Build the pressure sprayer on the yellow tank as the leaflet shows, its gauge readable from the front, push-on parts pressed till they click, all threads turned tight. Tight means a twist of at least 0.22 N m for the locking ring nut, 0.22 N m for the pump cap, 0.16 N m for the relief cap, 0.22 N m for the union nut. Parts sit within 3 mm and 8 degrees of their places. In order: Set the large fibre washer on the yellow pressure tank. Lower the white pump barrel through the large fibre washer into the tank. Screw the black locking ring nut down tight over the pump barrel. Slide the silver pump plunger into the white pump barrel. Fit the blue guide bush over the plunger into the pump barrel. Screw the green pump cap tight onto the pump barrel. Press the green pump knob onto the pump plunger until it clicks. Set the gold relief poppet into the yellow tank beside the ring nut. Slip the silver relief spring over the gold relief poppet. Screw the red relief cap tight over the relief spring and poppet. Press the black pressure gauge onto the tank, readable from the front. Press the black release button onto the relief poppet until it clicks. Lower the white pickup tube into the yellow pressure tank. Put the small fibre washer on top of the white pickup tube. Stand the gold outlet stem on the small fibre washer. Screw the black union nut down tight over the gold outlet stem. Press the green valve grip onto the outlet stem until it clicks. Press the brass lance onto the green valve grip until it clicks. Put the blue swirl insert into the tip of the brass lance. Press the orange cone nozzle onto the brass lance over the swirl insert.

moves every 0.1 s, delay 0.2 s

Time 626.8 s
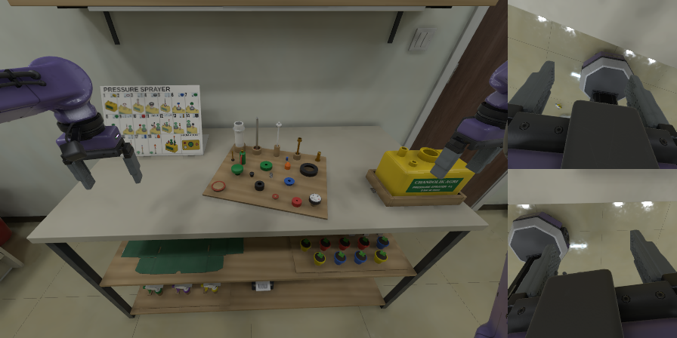C538 R623580347500600499598500520094e567518285 L420583342500600500598500520094e411523258 E489538

hold
R500498500 L500498500
R500495500e500495500 L500495500e500495500
R500490500e500489500 L500489500e500489500
R500484500e500483500 L500484500e500483500
R500478499e500479500 L500479499e500479500
R500473499e500476499 L500474500e501476500
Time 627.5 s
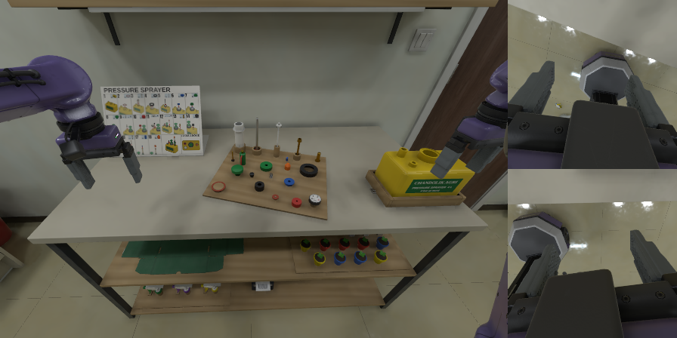C538 R623580347500600499598500520094e567518285 L420583342500600500598500520094e411523258 E489538

R500469500e501474499 L500470500e501474500
R500470500e501474499 L500470500e501474500
R500473500e500475500 L500472499e500474500
R500475500e500475500 L500474500e500475500
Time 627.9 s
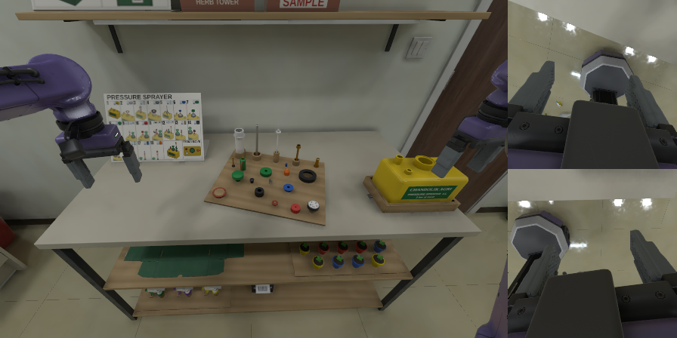C538 R623579347500600499598500520094e567517285 L420582342500600500598500520094e412523258 E489538

R500475500e500475500 L500475500e500475500
R500476500e500475500 L500476500e500475500
R500475500e500475500 L500476500e500475500
R500474500e500475500 L500474500e500475500
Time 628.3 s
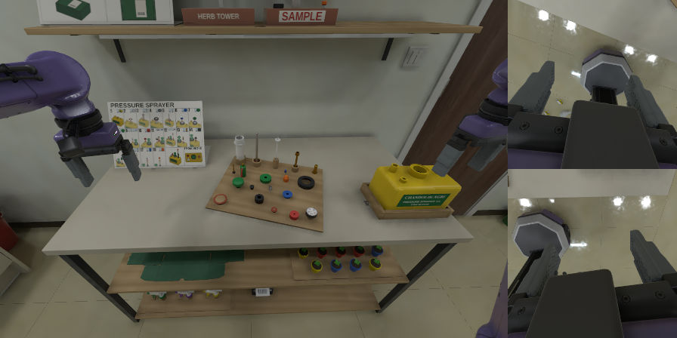C538 R623578347500600499598500520094e567517285 L420581342500600500598500520094e412523258 E489538

R500475500e500475500 L500475500e500475500
R500476500e500475500 L500476500e500475500
R500476500e500475500 L500476499e500475500
R500474500e500475500 L499474499e500475500
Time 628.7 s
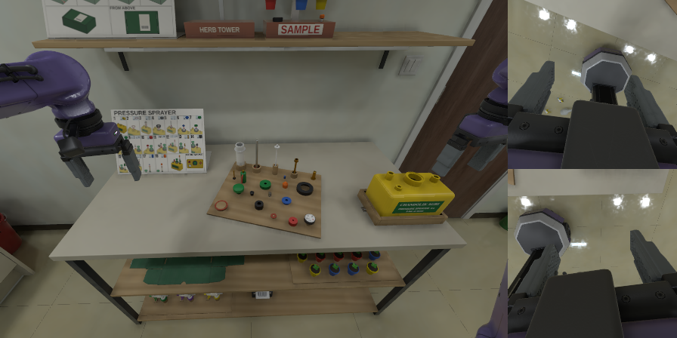C538 R623578347500600499598500520094e567517285 L420581342500600500598500520094e412523258 E489538

R500475500e500475500 L499475500e500475500
R500475499e499475500 L500475500e500475500
R500476499e499475500 L500476500e500475500
R500475500e500475500 L500475500e500475500
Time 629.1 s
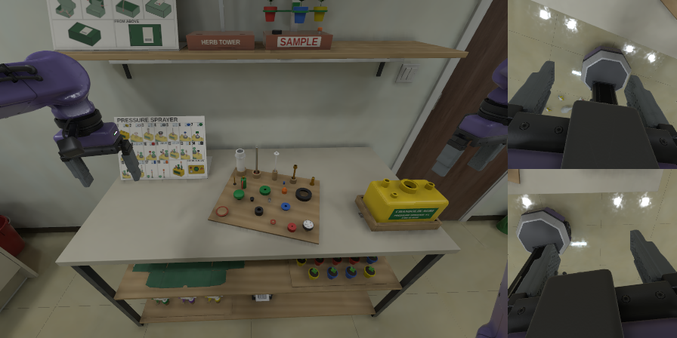C538 R623578347500600499598500520094e567517285 L420581342500600500598500520094e412523258 E489538

R500475500e500475500 L500475500e500475500
R500475500e500475500 L500475500e500475500
R500476500e500475500 L500476500e500475500
R500475500e500475500 L500475500e500475500
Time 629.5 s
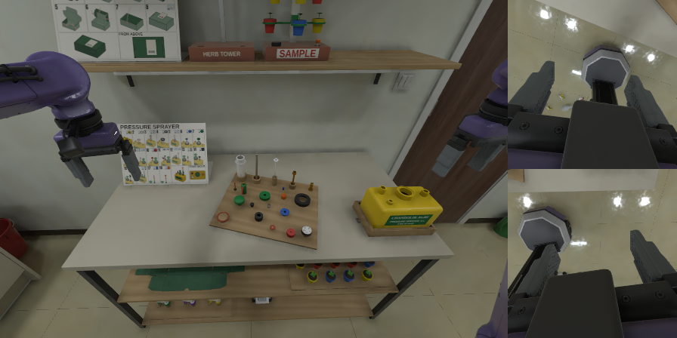C538 R623578347500600499598500520094e567517285 L420581342500600500598500520094e412523258 E489538

R500477500e500475500 L500477500e499475500
R500480500e499475501 L500481500e498476500
R500486500e499481501 L500486499e498481500
hold
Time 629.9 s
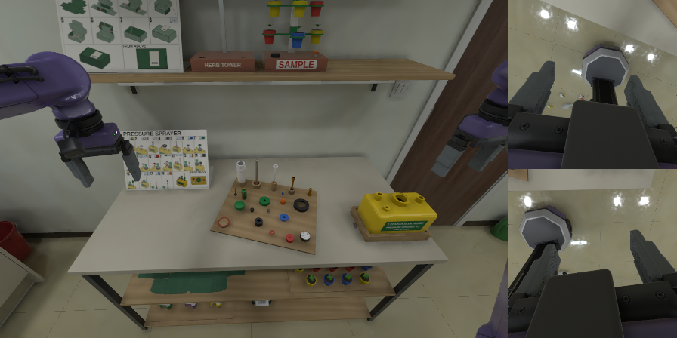C538 R623579347500600499598500520094e567517285 L420581342500600500598500520094e412523258 E489538

hold
R500499500
hold
hold
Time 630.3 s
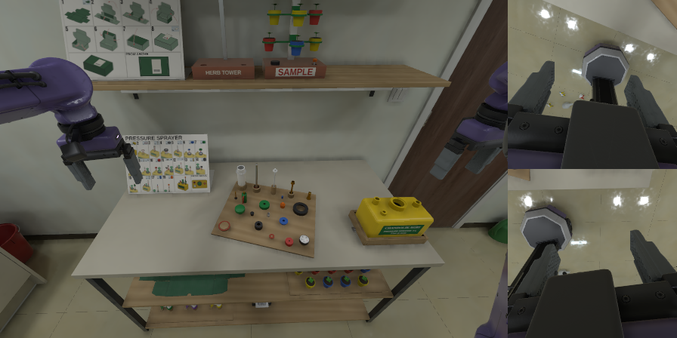C538 R623580347500600499598500520094e567518285 L420583342500600500598500520094e411523258 E489538

L500499500
hold
L501502499
L503511496499501500500e504496498
L505526489498501499500e509492496
L505543480498501499500e515488493
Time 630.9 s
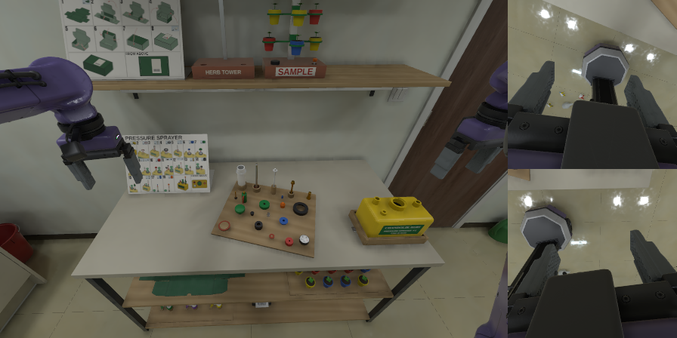C538 R623580347500600499598500520094e567518285 L421583342500600500598500520094e411523258 E489538

L499555470498500499500e519486489
L490559462499498500500e522484487
L481555457500495500500e522485486
L476546457501493501500e520486486
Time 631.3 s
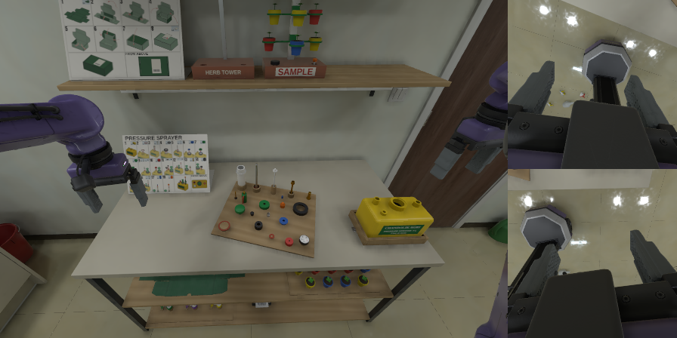C538 R623580347500600499598500520094e567518285 L421599334501600498598499519094e416520256 E489538

L477534463502493501500e517490488
L483521475502495501500e512493492
L491510487501497501500
hold
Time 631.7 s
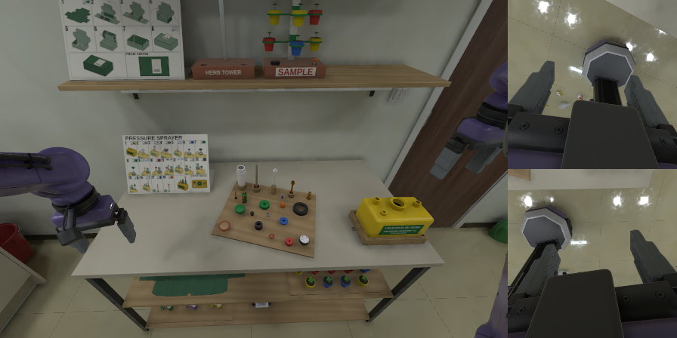C538 R623580347500600499598500520094e567518285 L414615320501600499596500526094e423515251 E489538

hold
L500500500500500500500
hold
hold
